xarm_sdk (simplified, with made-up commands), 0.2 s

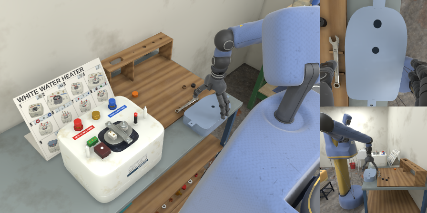R 501 -426 93, 0 0 -100, -100 -6 0, 152, tips 0 -92 176, 15 91 178, -15 91 178. Base. Camera -84 528 1113, 50 -52 -70, -67 -74 7
arm.set_servo_cartesian([500.9, -426.3, 93.0, -179.8, 0.0, -86.3])
arm.set_gripper_position(850)
arm.move_thumb(0.0, -92.1, 176.5)
arm.move_index(15.2, 90.6, 177.7)
arm.move_middle(-15.2, 90.9, 177.7)
base.move(0.0, 0.0, 0.0)

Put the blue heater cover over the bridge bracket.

arm.set_servo_cartesian([499.6, -426.6, 81.6, -179.9, 0.0, -86.6])
arm.move_thumb(0.0, -91.4, 176.5)
arm.move_middle(-15.2, 90.1, 177.8)
base.move(0.1, 0.0, 0.0)
